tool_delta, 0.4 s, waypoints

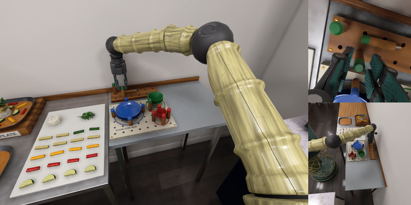R -194 463 735, 1 100 0, 97 -1 24, 32. Base. Head -4 39. Camera 550, 0 63 78, 100 0 0

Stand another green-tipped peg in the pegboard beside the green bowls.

R497500498500500500468 B500500500
